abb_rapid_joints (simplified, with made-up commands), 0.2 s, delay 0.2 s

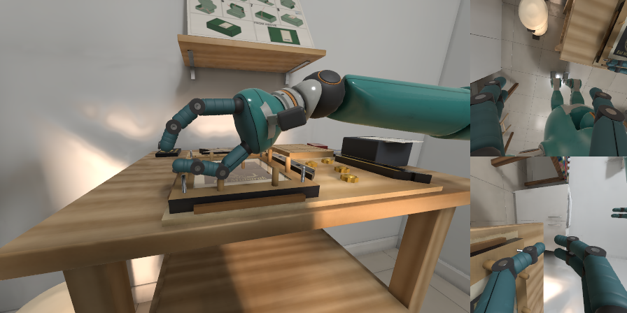R joints 52 71 -28 132 115 -38 -46, 379 -41 886, 0 94 -34, -1 34 94, 14, tips 0 -14 145, 12 17 147, -12 16 146. L joints 149 83 -76 120 -50 103 -15, 358 193 1069, 0 0 -100, 0 -100 0, 126, tips 0 75 145, 12 -74 147, -12 -74 147. Torso joints 353. Base. Camera 177 -34 926, 91 -36 -22, -37 -93 0
T_ROB_R: MoveAbsJ [52.0,71.5,-27.6,132.1,115.3,-38.3,-45.8], v10, fine, tool0;
T_ROB_R: g_MoveTo 13.6;
T_ROB_R: Set_thumb [0.0,-14.2,145.1];
T_ROB_R: Set_index [11.5,17.1,147.1];
T_ROB_R: Set_middle [-11.5,16.0,146.3];
T_ROB_L: MoveAbsJ [149.1,83.2,-76.1,120.0,-50.0,103.4,-15.3], v10, fine, tool0;
T_ROB_L: g_MoveTo 126.1;
T_ROB_L: Set_thumb [0.0,75.1,145.4];
T_ROB_L: Set_index [11.5,-74.0,146.6];
T_ROB_L: Set_middle [-11.5,-74.0,146.6];
Set_torso [352.8];
Set_base [0.0,0.0,0.0];

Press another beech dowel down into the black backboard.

T_ROB_R: MoveAbsJ [43.7,74.9,-15.3,132.6,125.9,-42.5,-51.5], v300, fine, tool0;
T_ROB_R: g_MoveTo 25.9;
T_ROB_R: Set_thumb [0.0,-24.3,146.1];
T_ROB_R: Set_index [11.5,17.3,146.9];
T_ROB_R: Set_middle [-11.5,16.1,146.2];
T_ROB_L: MoveAbsJ [149.1,83.2,-76.0,120.0,-50.0,103.5,-15.3], v10, fine, tool0;
Set_base [0.0,-0.1,0.0];
